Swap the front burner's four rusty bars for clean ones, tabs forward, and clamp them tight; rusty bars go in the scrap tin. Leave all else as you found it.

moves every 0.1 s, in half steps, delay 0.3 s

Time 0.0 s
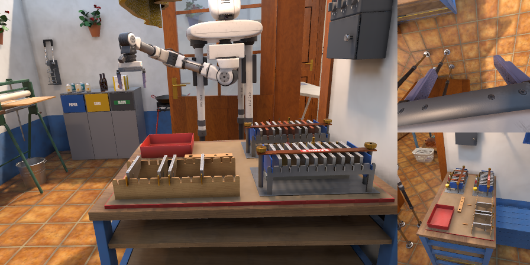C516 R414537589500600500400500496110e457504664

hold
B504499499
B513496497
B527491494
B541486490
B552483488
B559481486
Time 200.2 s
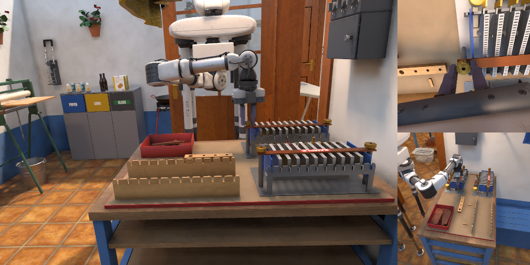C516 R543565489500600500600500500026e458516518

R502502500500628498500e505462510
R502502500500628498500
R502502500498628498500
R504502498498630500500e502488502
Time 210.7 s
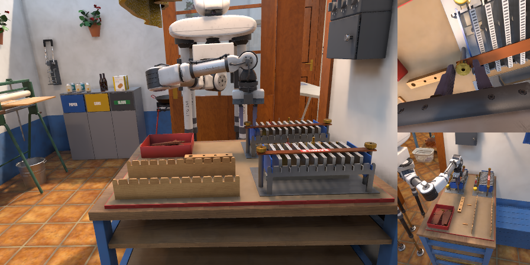C516 R543566489500600500600500496035e458521517

R500500500500420500500
R500500500500466500500
R500500500
hold
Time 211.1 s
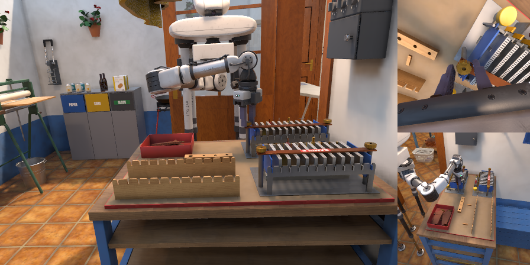C516 R543565489500600500570500572035e459523517

hold
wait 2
R500500500500550500500e500486502
R500500500500600500500
R500500500498626500500e496468508
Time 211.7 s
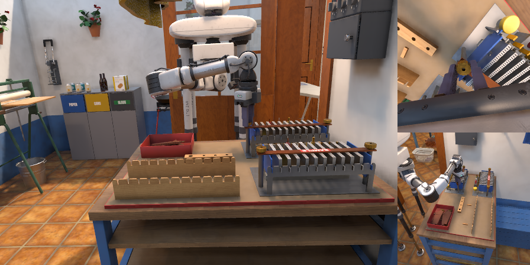C516 R543565489500600500565500576026e459525517

R500500500498628500500
R500500500500628500500e498466508
R500500500500628500500
R500500500500628500500e500466508
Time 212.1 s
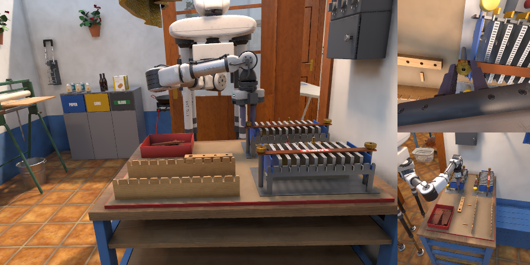C516 R543565489500600500598500522026e458522517

R502500500500628500500
R502500500500628500500e501464508
R502500500498628500500
R502500498498630500500e499460512
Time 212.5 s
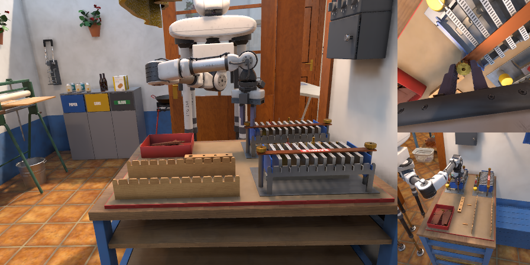C516 R543566489500600500578500438026e458515519

R502500498498630498500
R502500498498628498500e507456512
R502500498498628500500e504478506
R502500498498628500500e502492502
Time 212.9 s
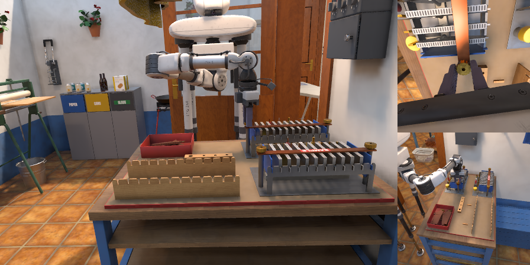C516 R543566489500600500501500400026e458508521

R502500498498628498500
R500500498498628498500e500500500
R500500498498630498500
R500500498498630500500e498508498
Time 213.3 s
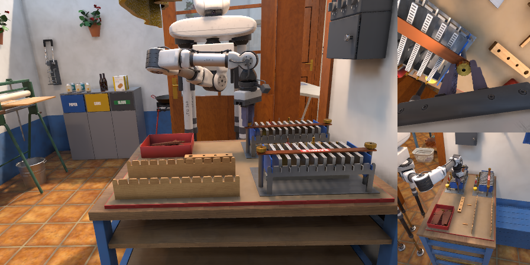C516 R543566489500600500423500436025e459503522

R502500498498628500500
R502500498498628498500e498504500
R502500498498628498500e498504500
R502500498498630500500
